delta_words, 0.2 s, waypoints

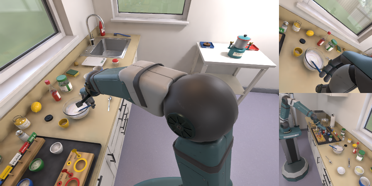R -239 499 427, 0 100 0, -71 0 71, 16, tips 15 31 125, 23 62 125, 6 62 125. Base. Head -2 44. Camera 752, 0 70 71, 100 0 0

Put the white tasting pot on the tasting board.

R left 1 near 1 open 1i500500500m500501500 B502500554
